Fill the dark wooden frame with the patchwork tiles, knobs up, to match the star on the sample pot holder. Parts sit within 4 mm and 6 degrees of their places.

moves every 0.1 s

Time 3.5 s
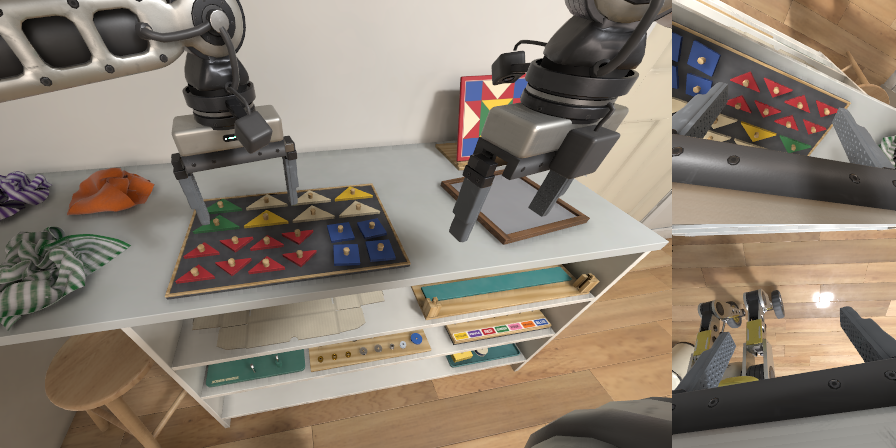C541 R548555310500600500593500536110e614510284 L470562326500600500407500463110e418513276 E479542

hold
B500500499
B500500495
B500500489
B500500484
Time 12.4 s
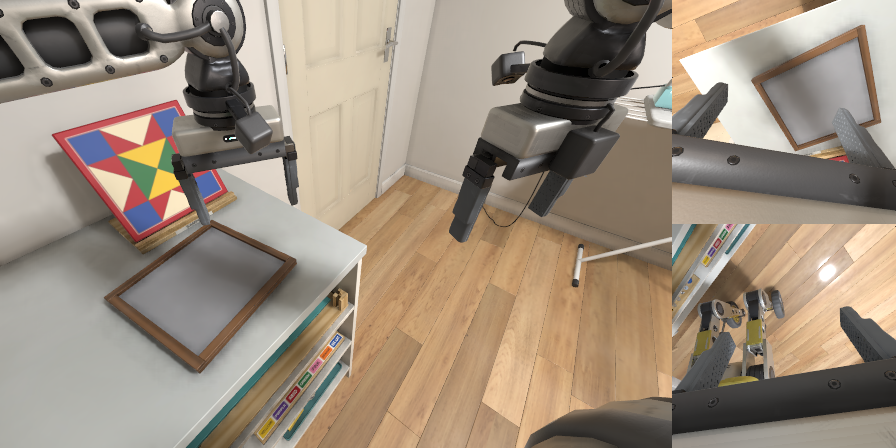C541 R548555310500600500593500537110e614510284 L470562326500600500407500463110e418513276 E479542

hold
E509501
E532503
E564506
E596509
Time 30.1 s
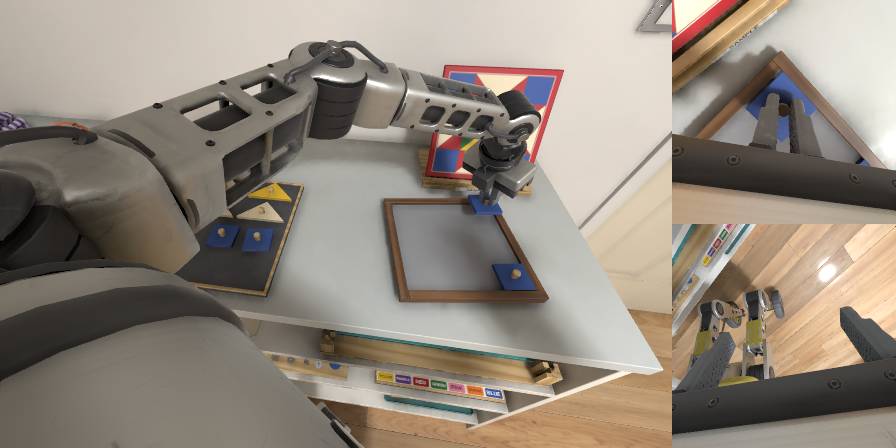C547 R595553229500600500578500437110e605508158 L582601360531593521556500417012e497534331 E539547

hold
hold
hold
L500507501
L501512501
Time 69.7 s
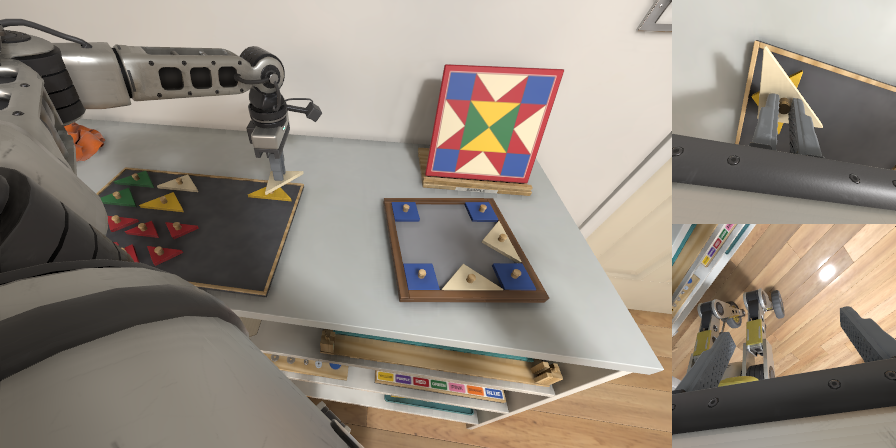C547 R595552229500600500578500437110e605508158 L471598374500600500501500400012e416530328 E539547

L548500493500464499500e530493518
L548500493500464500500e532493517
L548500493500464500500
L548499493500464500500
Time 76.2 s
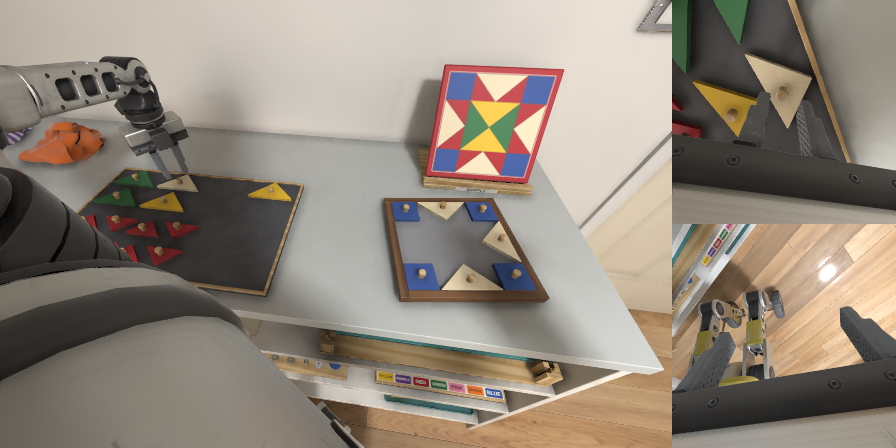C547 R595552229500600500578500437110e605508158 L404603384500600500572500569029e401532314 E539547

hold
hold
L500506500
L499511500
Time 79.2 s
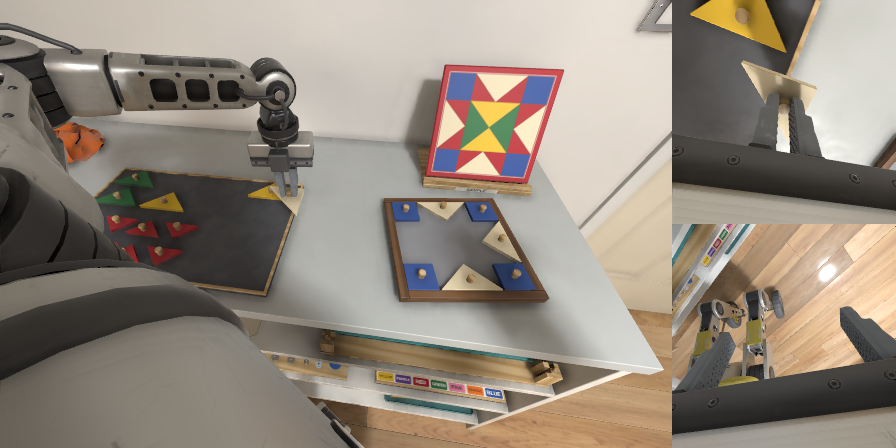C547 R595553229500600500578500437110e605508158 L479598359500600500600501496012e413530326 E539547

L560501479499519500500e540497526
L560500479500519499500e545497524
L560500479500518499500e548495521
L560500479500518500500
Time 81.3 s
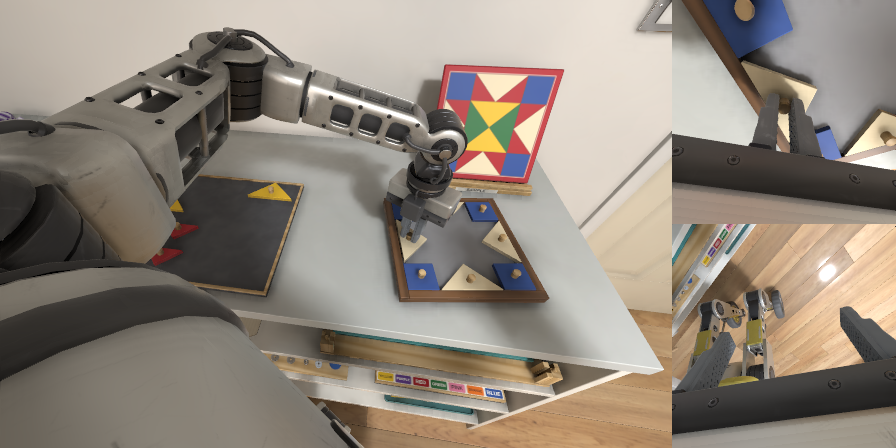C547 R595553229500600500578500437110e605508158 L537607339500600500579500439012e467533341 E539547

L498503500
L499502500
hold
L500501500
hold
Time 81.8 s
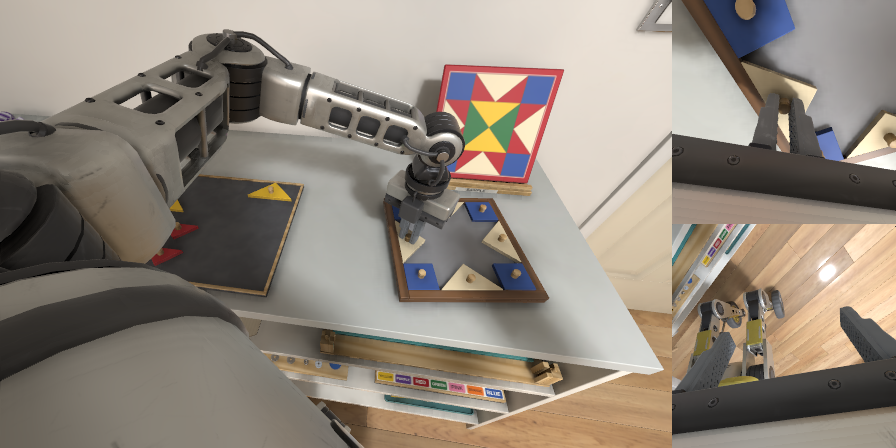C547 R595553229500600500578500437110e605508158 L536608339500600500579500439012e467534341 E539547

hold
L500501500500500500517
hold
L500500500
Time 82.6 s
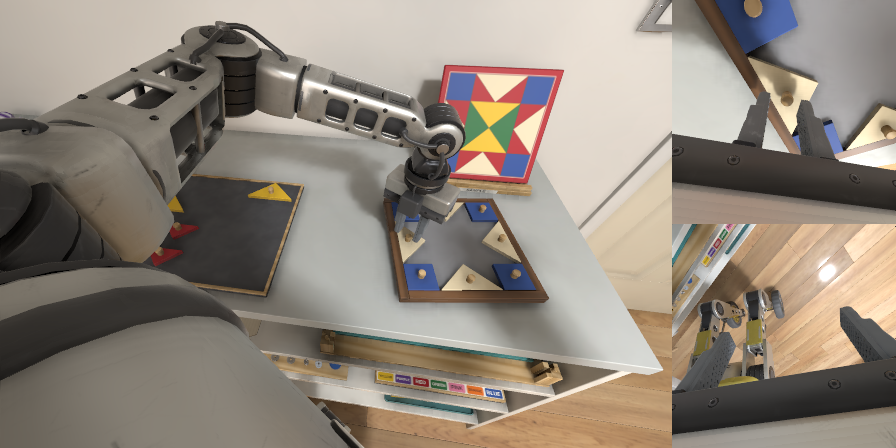C547 R595553229500600500578500437110e605509158 L535604338500600501579500438029e466532341 E539547

Re499499500 L461482499500501500500e460488501
L446488499
L441493499499502500500
L440497499
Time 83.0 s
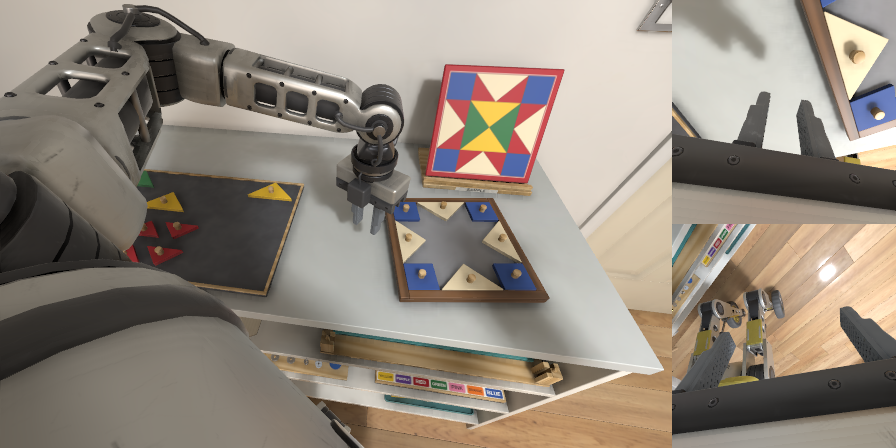C547 R595552229500600500578500437110e604508158 L514599338500600500578500437029e444528340 E539547

L438499499500501501500
L438500499500501501500
L439500498500502500500
L439500498
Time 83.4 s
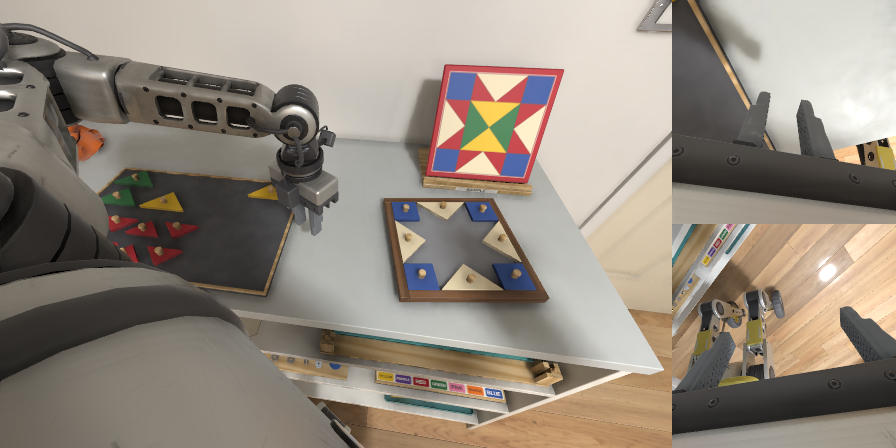C547 R595552229500600500578500437110e604508158 L484599337501600501576500435029e416530328 E539547

L439500499499501501500
L440500499499502501500
L439500499e460508446
L439500499500501501500e465508444
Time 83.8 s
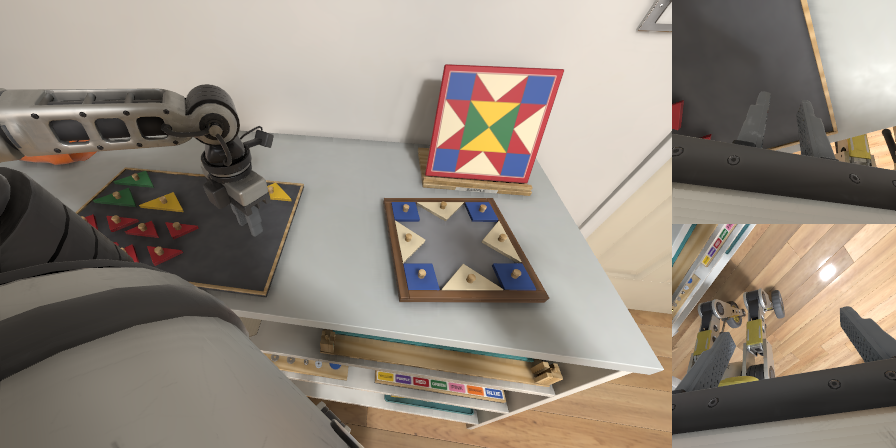C547 R595553229500600500578500437110e604508158 L460598337500600500575500434029e395533306 E539547

L440500499500502501500e473507445
L439500499e480505447
L439500499500501500500e486503450
L439500499500502500500e491501456
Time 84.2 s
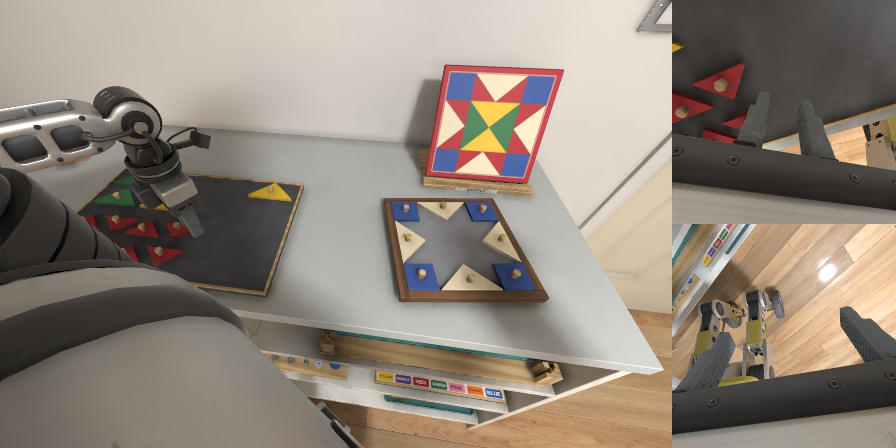C547 R595552229500600500578500437110e604508158 L429598336501600500573499432029e386536282 E539547

L439500499500502501500e495501463
L439500499e497500468
L440500499500501501500e499499476
L440500498500502501500e500500482
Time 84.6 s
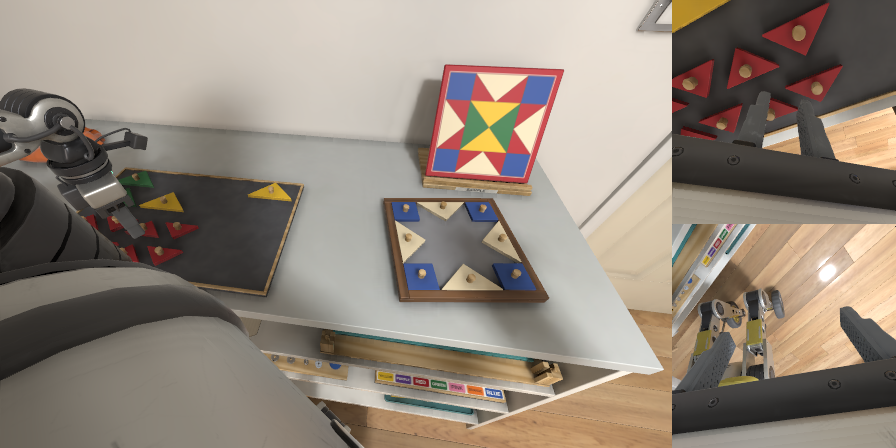C547 R595553229500600500578500437110e604508158 L402599335500600500572500430029e384536267 E539547

L439500499500502500500e500499487
L439501499500502500500e500498494
L440502499e500500499
L445503499500501501500e500502504
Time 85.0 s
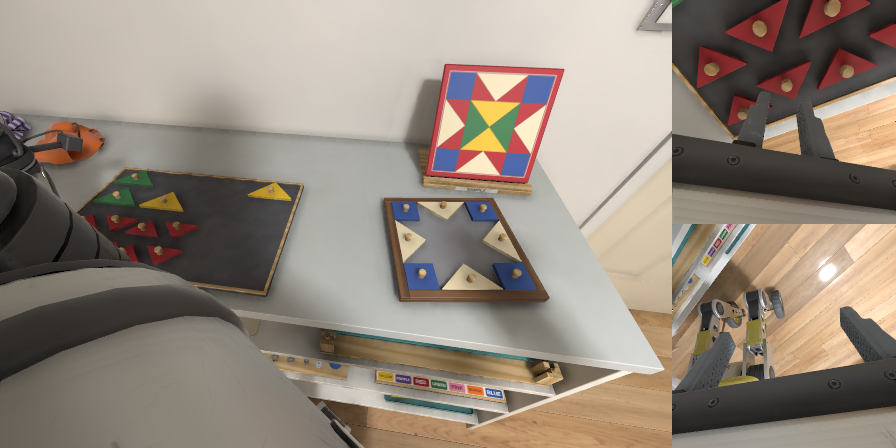C547 R595552229500600500578500437110e604508158 L375599334501600500570499429029e384536263 E539547

L454506500500502501500e500502508
L467508501e500503509
L480510501
L491508501
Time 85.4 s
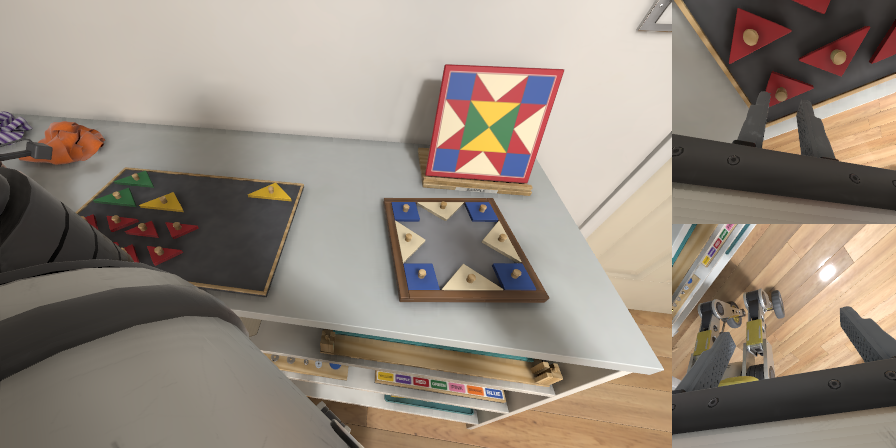C547 R595552229500600500578500437110e604508158 L363602334500600500569499428029e384537266 E539547

L497503501
hold
hold
L501507500
L501512501
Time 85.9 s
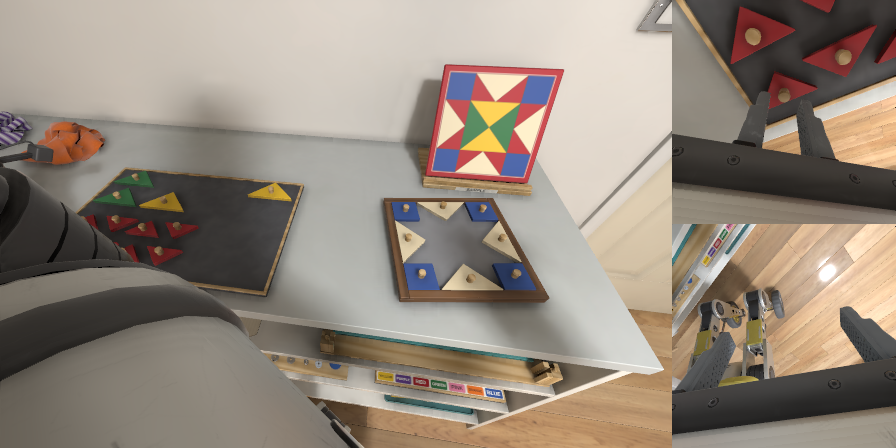C547 R595552229500600500578500437110e604508158 L362604334500600500569500428029e384538267 E539547

L500513501
L500511500
L500507500
L500503500
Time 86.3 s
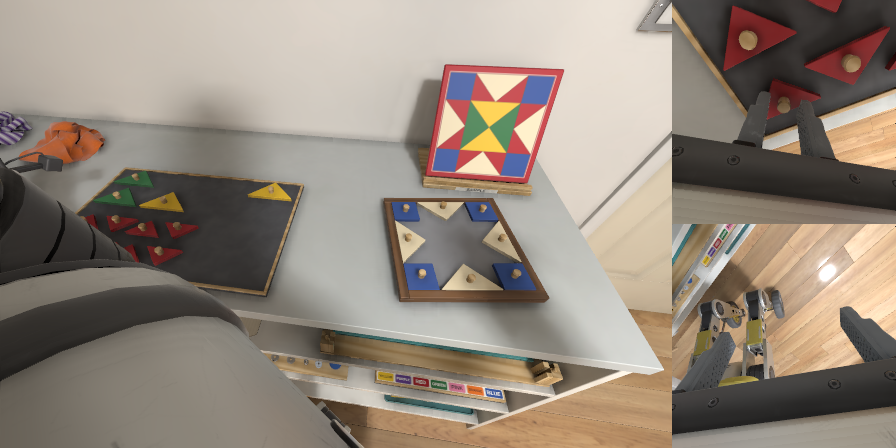C547 R595552229500600500578500437110e604508158 L362609335500600500569500428029e385539268 E539547

hold
L500500500500500500471
hold
hold
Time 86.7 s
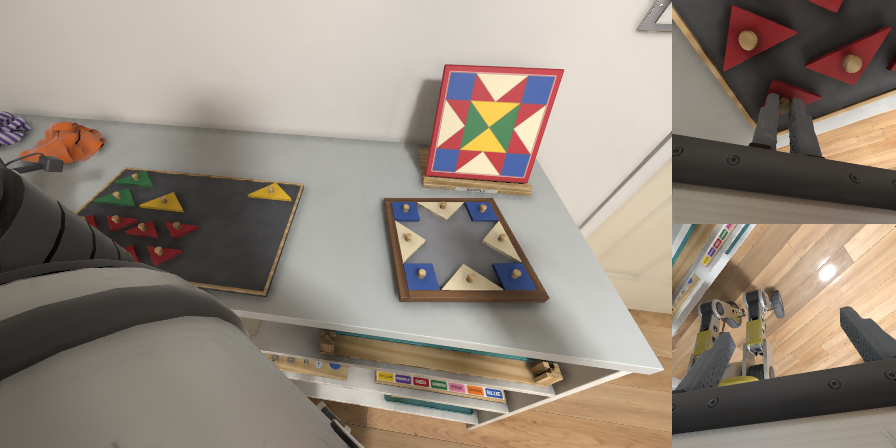C547 R595552229500600500578500437110e604508158 L362609335500600500569500428012e385539268 E539547

hold
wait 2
L502488501
L507477502500499500500
L526475505500496500500e499493496
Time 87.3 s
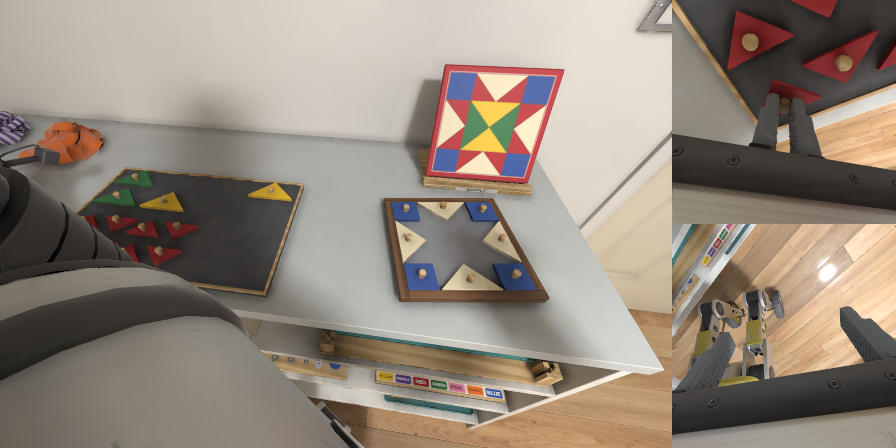C547 R595552229500600500578500437110e604508158 L363604335500600500570500428012e384537267 E539547

L545479509500494500500e500497495
L556486511500493500500e500498501
L560493511500492499500e500498508
L562498509500491499500e500499511
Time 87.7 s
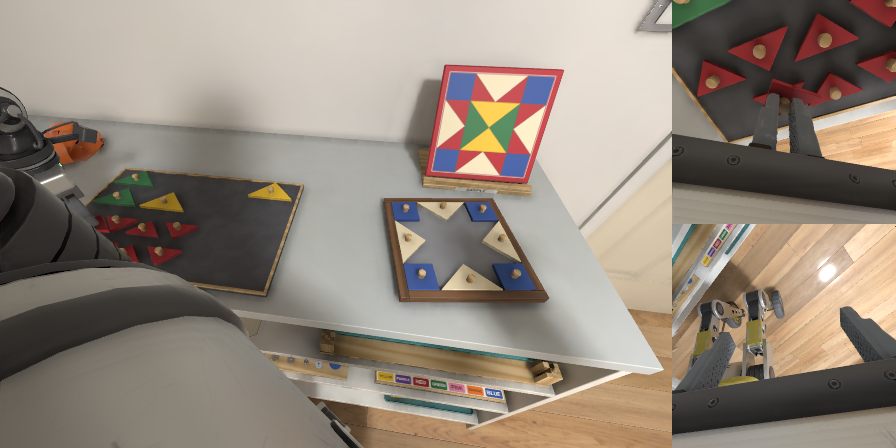C547 R595553229500600500578500437110e604508158 L383598339499600500576501435012e384536268 E539547

L562500508500491500500e501500518
L562501507500491500500e502501523
L563500506500491499500e503502526
L562500504500491499500e505500531
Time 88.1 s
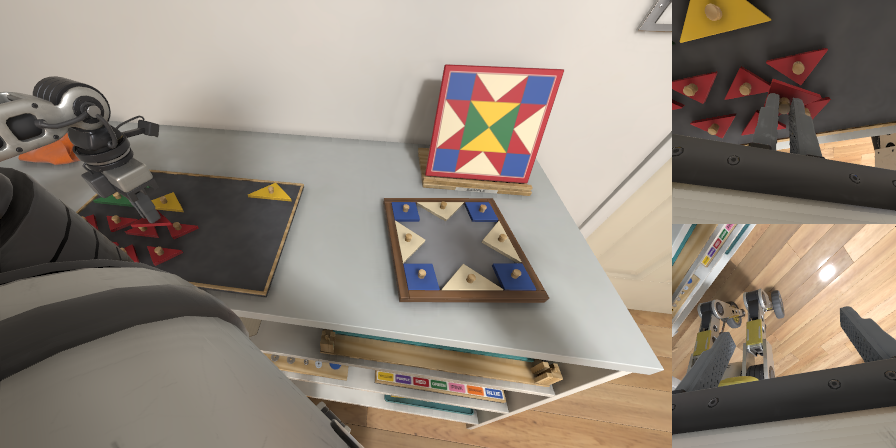C547 R595552229500600500578500437110e604508158 L414597343499600500585501447012e385536277 E539547

L562500502500491499500e507499534
L563501500500491499500e510499538
L562500500500491499500e515498543
L562500499500491500500
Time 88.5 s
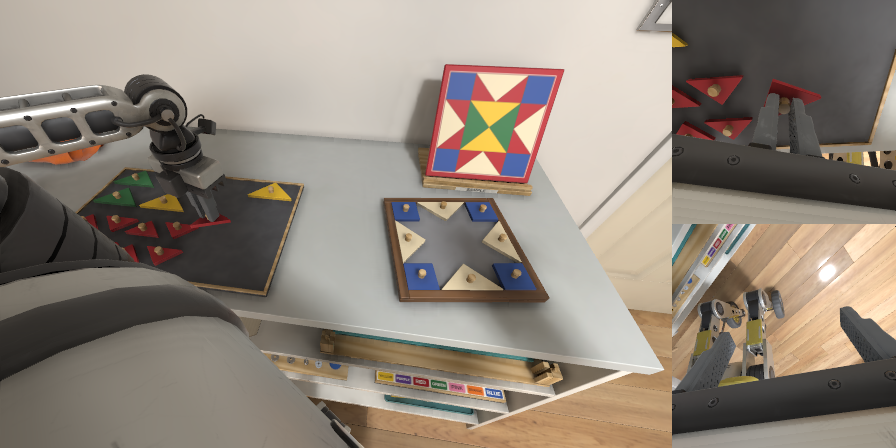C547 R595552229500600500578500437110e604508158 L442597343500600500591500459012e390535294 E539547

L562500497500491500500
L562501495500491499500
L562500493500491499500
L562500492500491499500
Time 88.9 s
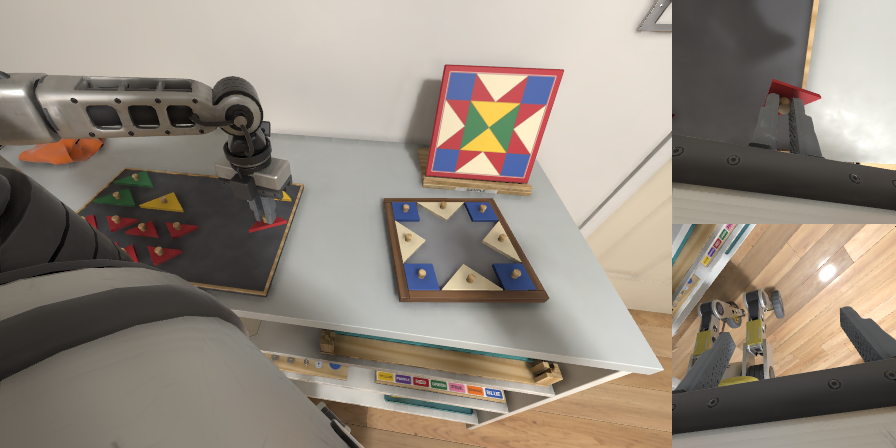C547 R595553229500600500578500437110e604508158 L466598342499600500595501470012e403532317 E539547

L562500491500491499500
L561500490500491499500e553493537
L561499489500491500500e556492533
L561499487500491500500e560495528
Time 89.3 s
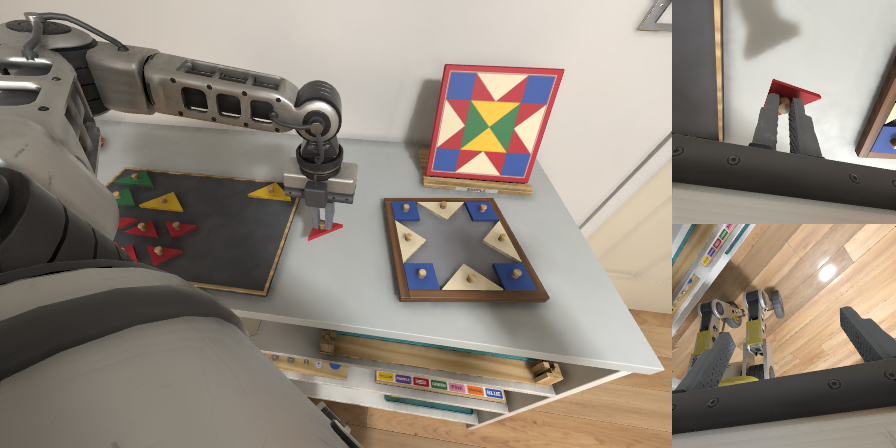C547 R595552229500600500578500437110e604508158 L494597337500600500599500483012e427528334 E539547

L560500485500491499500e562497520
L560501483500491499500
L560500483500492499500
L560500481500492499500
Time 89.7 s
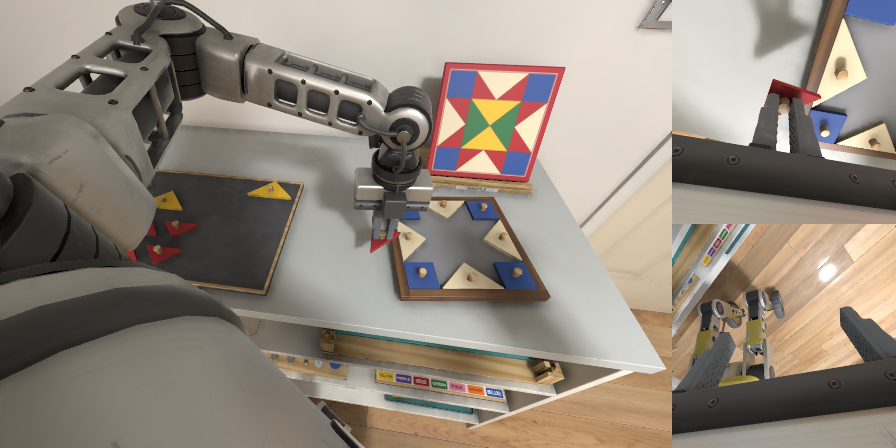C547 R595552229500600500578500437110e604507158 L524597330499600500600501498012e455527341 E539547

L557502481500492500500
L550504482500493500500
L541506485500494499500
L527508491501496499500
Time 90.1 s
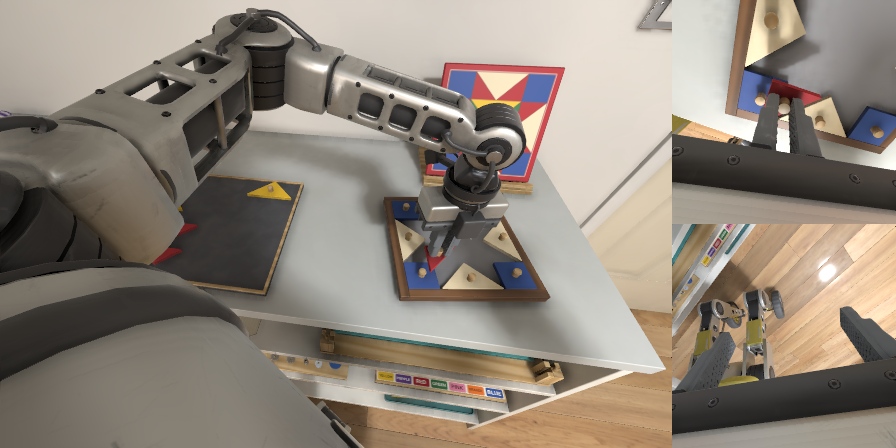C547 R595552229500600500578500437110e604507158 L547598322499600500600501510012e478529338 E539547

L515509495501498499500
L506506498500499499500
hold
hold
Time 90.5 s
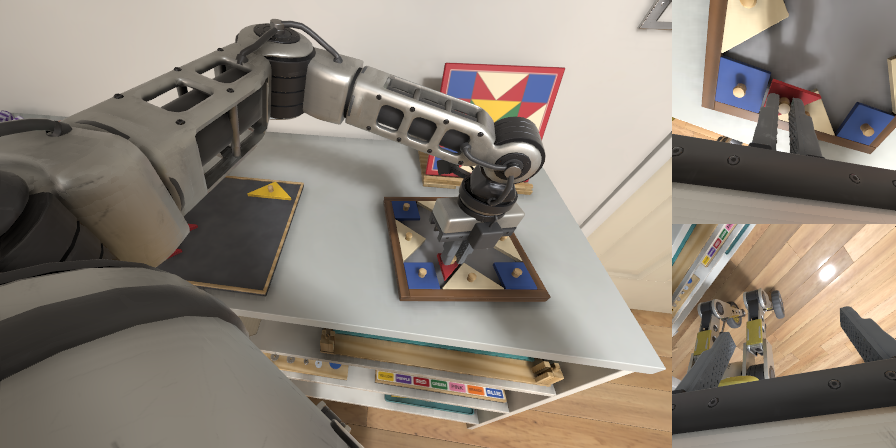C547 R595552229500600500578500437110e604507158 L551601320500600500599500512012e482531337 E539547

hold
L500506500
L500511500
L500512500
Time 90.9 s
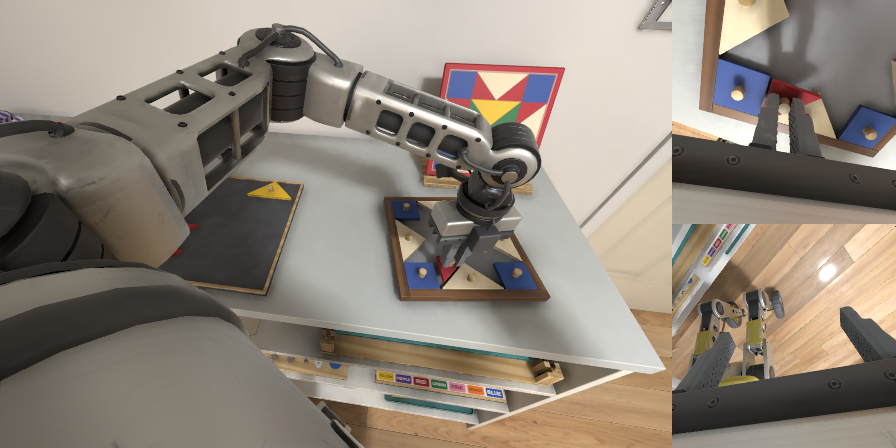C547 R595552229500600500578500437110e604507158 L551603320500600500599500512012e483532337 E539547

L500509500
L500507498
L499505497
L499504498
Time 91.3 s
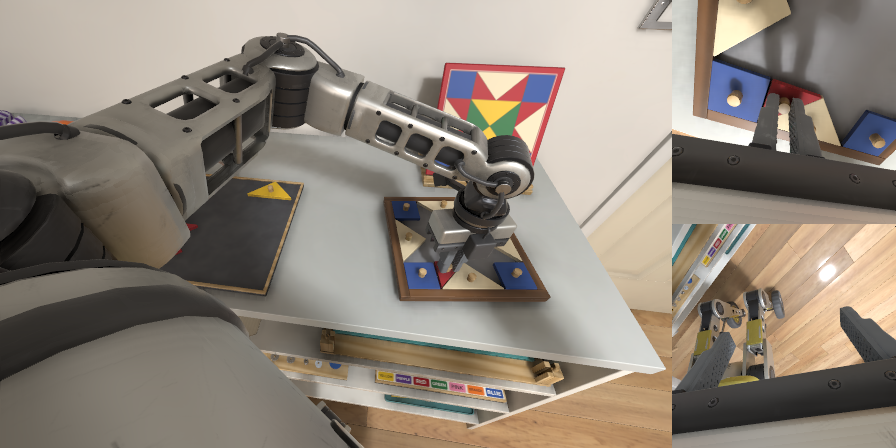C547 R595552229500600500578500437110e604507158 L551606320500600500599500512012e483534337 E539547

hold
L500501500
hold
hold
L500500500500501500517
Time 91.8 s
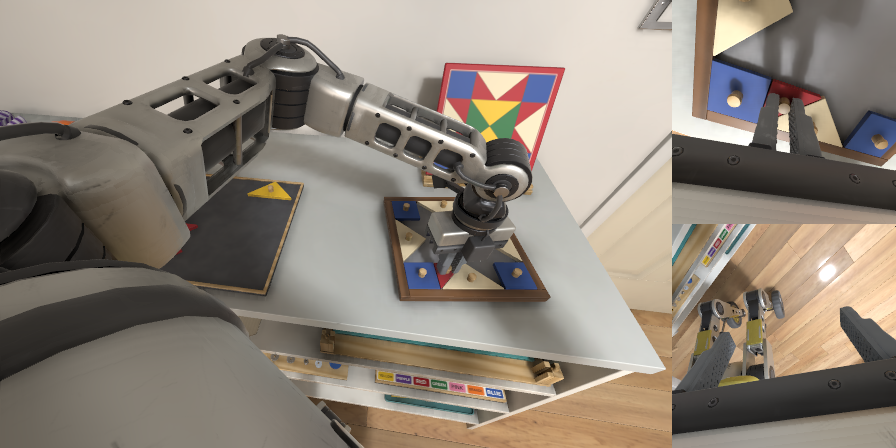C547 R595552229500600500578500437110e604507158 L550607319500600500599500512012e483534337 E539547

hold
hold
hold
L499494500
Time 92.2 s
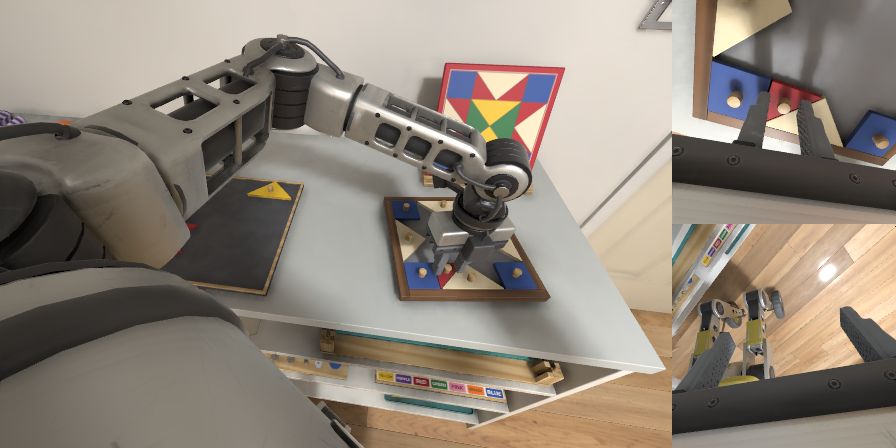C547 R595552229500600500578500437110e604507158 L550607319500600500599500511029e483534337 E539547

L495484501e495489502
L481478504e481484507
L460481507500501500500
L444488510500503501500
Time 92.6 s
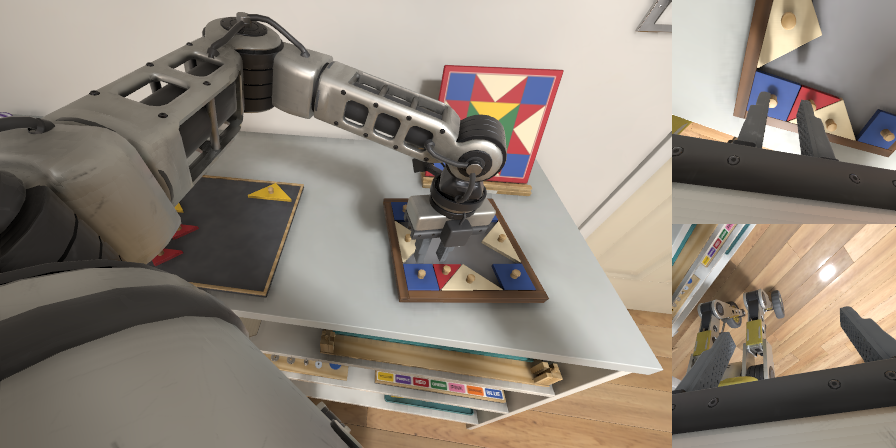C547 R595553229500600500578500437110e604508158 L541601321500600500599500510029e473530340 E539547

L438494511500503501500
L437498511499503500500
L438500511499503500500
L437500511500502501500
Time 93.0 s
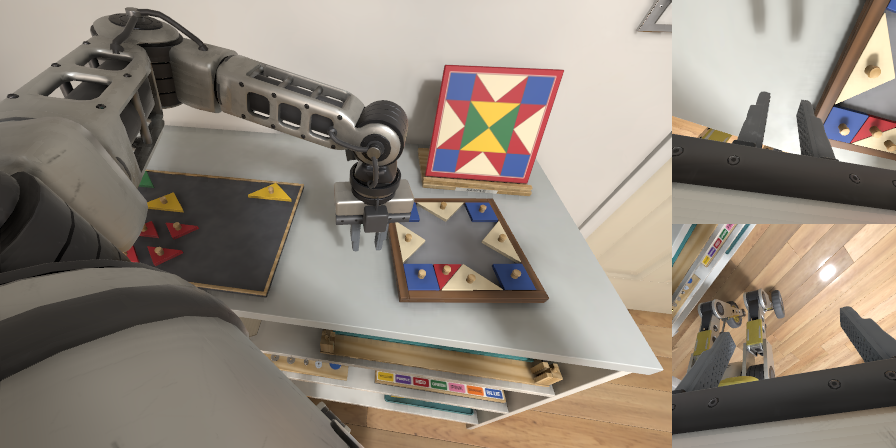C547 R595553229500600500578500437110e605508158 L510599326501600500600499505029e444529340 E539547

L437500512500502501500
L437500511500503501500
L437501511500503501500
L438501511500503501500
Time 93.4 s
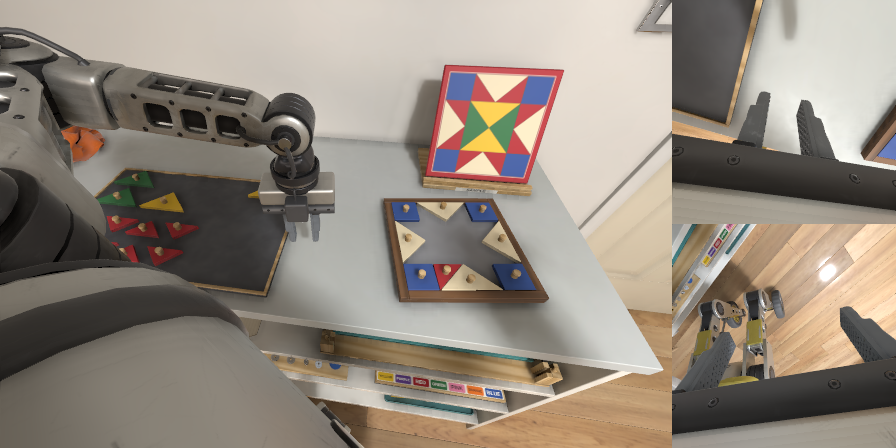C547 R595553229500600500578500437110e605508158 L482599331500600500600500501029e415531327 E539547

L438500511500503501500
L438500511500502501500e455507447
L437500511500502501500e462509446
L438500511500503500500e471510447
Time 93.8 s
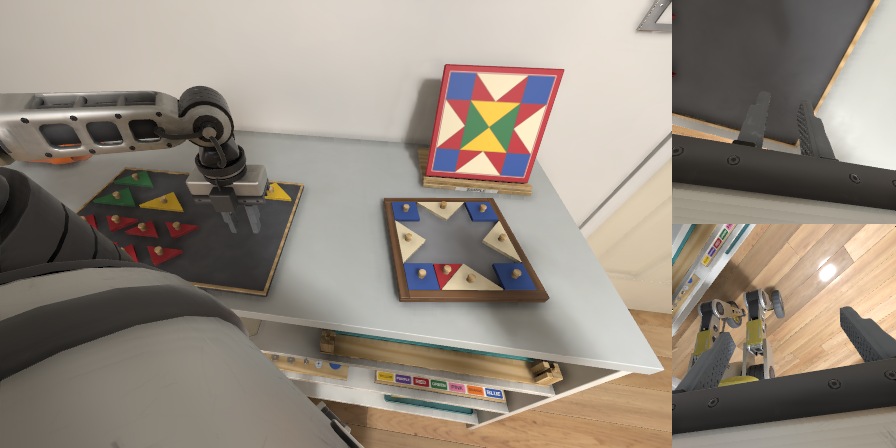C547 R595552229500600500578500437110e604508158 L454598336500600500600500497029e394534304 E539547

L438500512500503500500e478507451
L438500511500503501500e484503457
L438500511500503501500e490502465
L438501511500503501500e493503470
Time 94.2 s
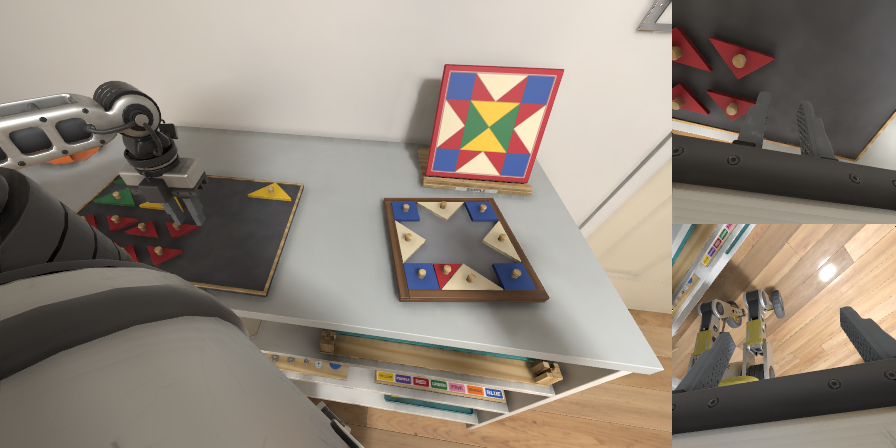C547 R595552229500600500578500437110e604508158 L427599341500600500600500493029e386536284 E539547

L438501511500503501500e496502478
L442503511e497499484
L450506509500502500500e499500492
L464508507
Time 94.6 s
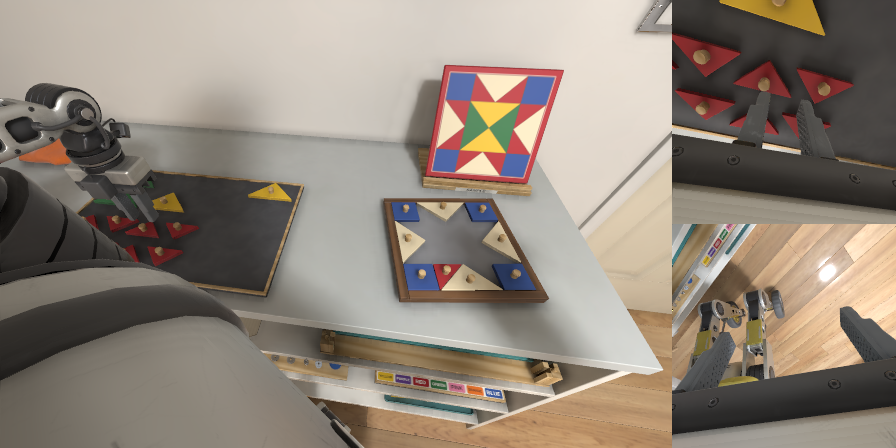C547 R595553229500600500578500437110e605508158 L403601345501600499599499490029e385537276 E539547

L479510505501501501500
L490508503
L496504501
hold
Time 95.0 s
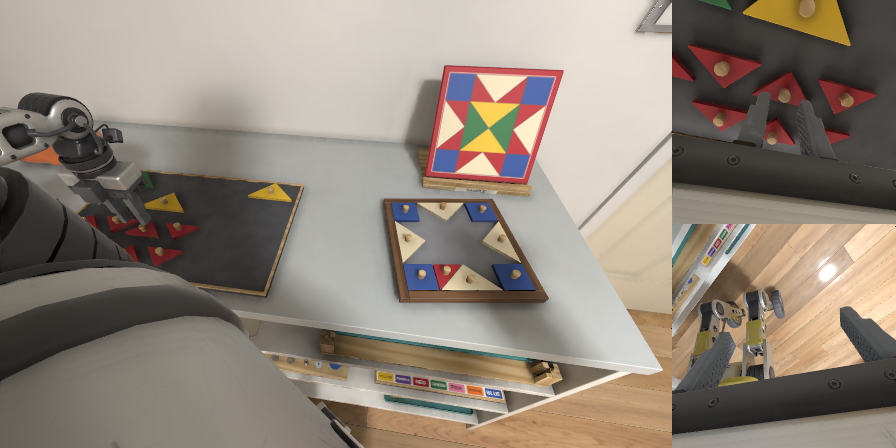C547 R595553229500600500578500437110e605508158 L398604346500600500599500489029e385537276 E539547

hold
hold
L501506500
L501511500
L501512501
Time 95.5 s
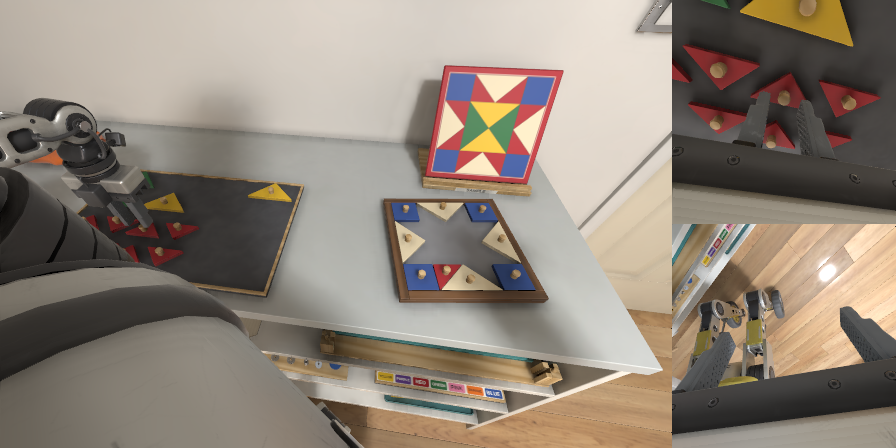C547 R595553229500600500578500437110e605508158 L399606346500600500599500489029e385537277 E539547

L500510501
L500507500
L501504500
hold
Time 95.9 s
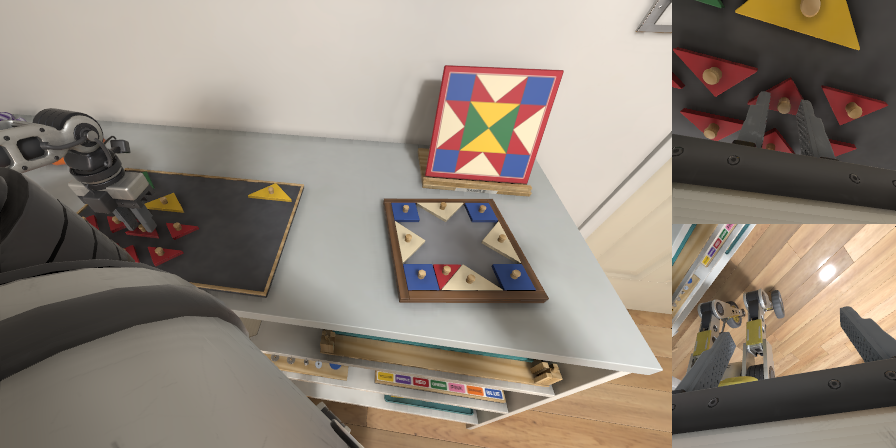C547 R595553229500600500578500437110e605508158 L399610346500600500599500489029e385537277 E539547

L500500500
L500499500500500500471
hold
L500500500
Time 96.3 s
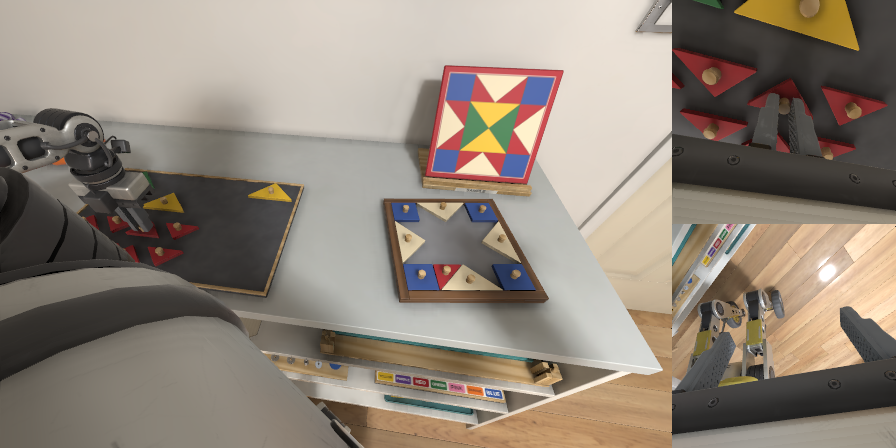C547 R595553229500600500578500437110e605508158 L399610346500600500599500489012e385537277 E539547

hold
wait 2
L502488500e500503498
L508476499500501500500
L528474495500503500500
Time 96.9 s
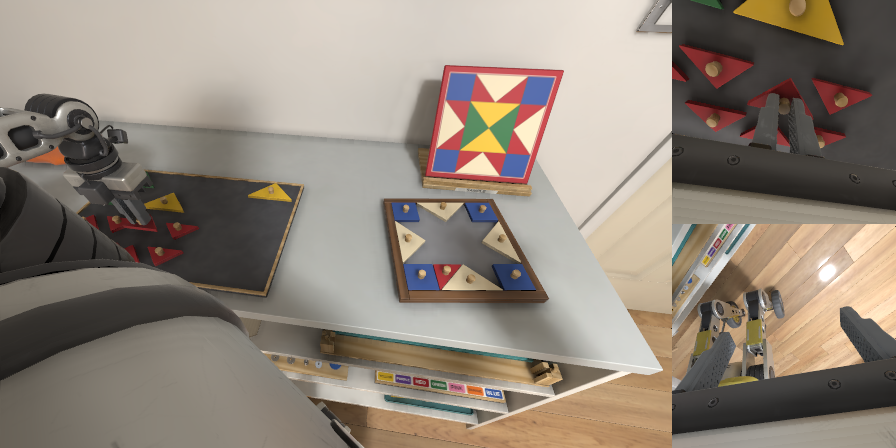C547 R595553229500600500578500437110e605508158 L402603346500600501599500488012e385537276 E539547

L549479492499506500500
L560487491499507500500e502498515
L563494491500507500500e504503521
L564498491500507499500
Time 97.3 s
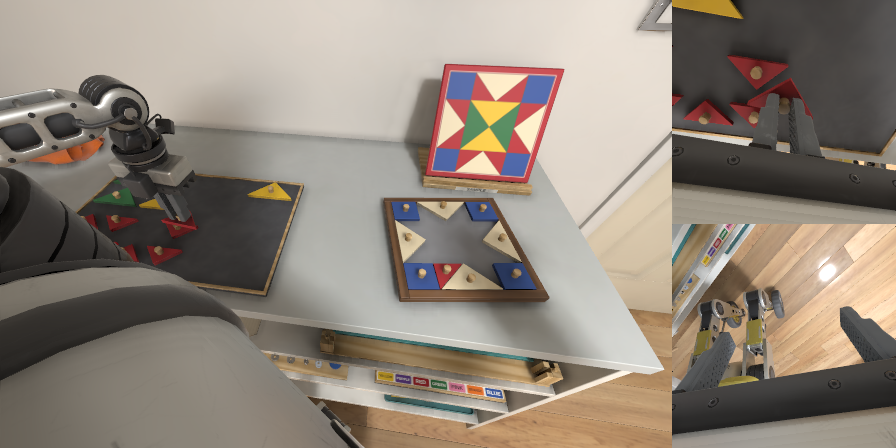C547 R595552229500600500578500437110e604508158 L425597342499600500598501479012e386536282 E539547

L564500490500507499500
L564501490500507499500
L564500490500507499500
L564500490499507500500
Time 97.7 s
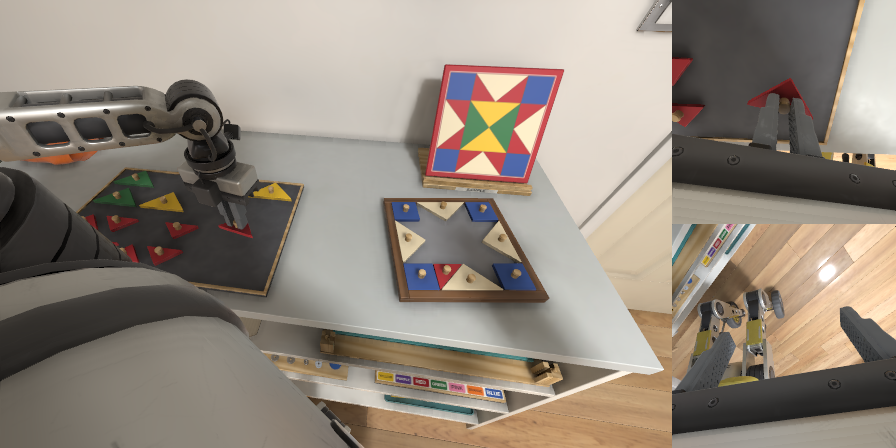C547 R595552229500600500578500437110e604508158 L454597338500600501595501468012e392533301 E539547

L565501491499507500500
L565500491500507499500
L564500490500506499500
Re500500501 L564500490500506499500e557491544
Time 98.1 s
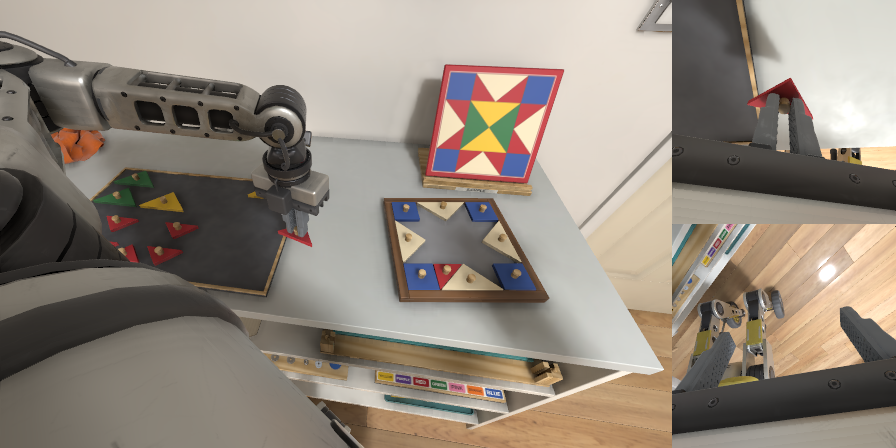C547 R595552229500600500578500437110e605508158 L486598333499600500591500458012e412531325 E539547

L564500490500507499500
L564499491500508500500
L564500490500507499500
L564500490500507499500
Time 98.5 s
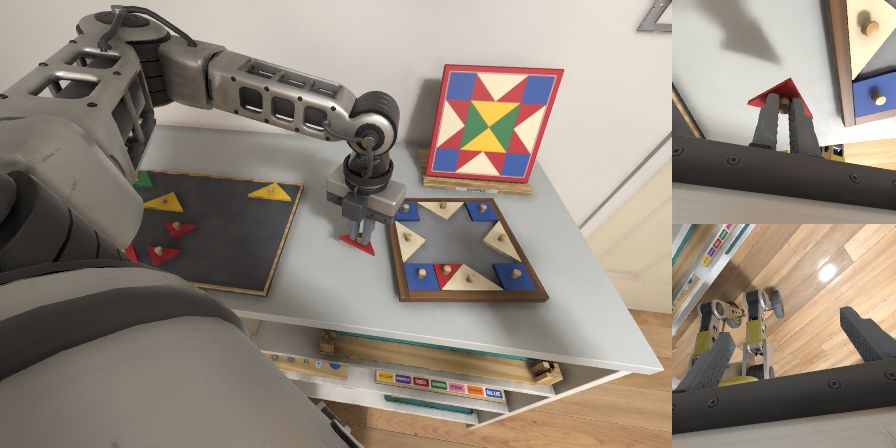C547 R595552229500600500578500437110e604508158 L514597329499600500585500448012e441528339 E539547

L564500490500507499500e565496508
L564500490500507499500
L564500491500507499500
L564501491500507500500
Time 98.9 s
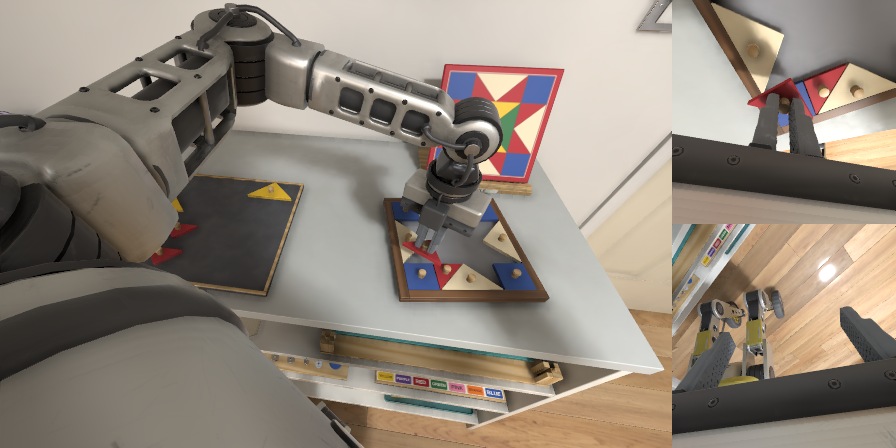C547 R595552229500600500578500437110e604508158 L543597324499600499580500439012e471528340 E539547

L563502491501507500500
L556503492501507499500
L546505494500506499500
L531508497
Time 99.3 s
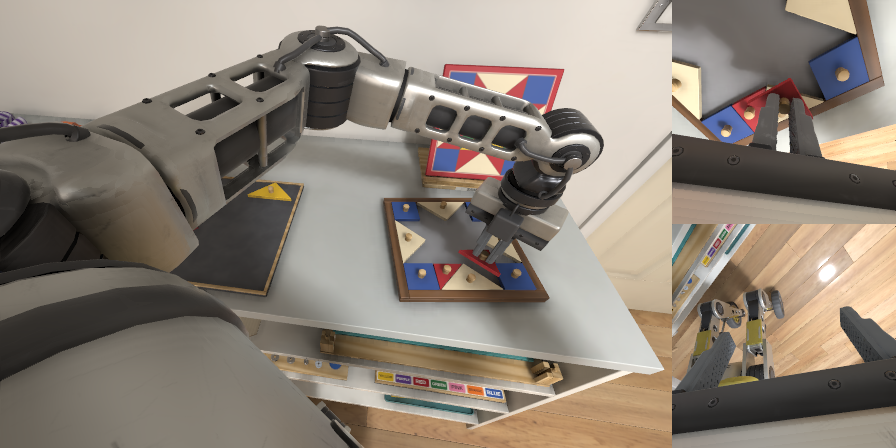C547 R595552229500600500578500437110e604508158 L566599321499600499574500432012e495531332 E539547

L517509499501502499500
L507506501
hold
hold
hold
